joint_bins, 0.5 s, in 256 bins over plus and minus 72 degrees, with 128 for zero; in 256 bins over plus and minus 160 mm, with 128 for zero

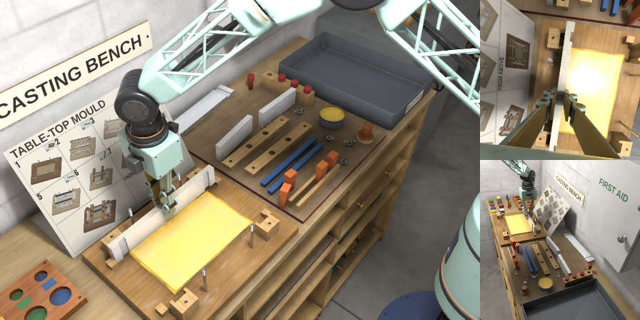R joints -37 46 85 -2 50 -50, 728 522 96, -1 -4 -100, -100 2 1, 17. Torso joints 131. Camera 85 977 996, 47 -54 -70, -76 -65 0

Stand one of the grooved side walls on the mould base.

129 128 131 131 124 125 16 128
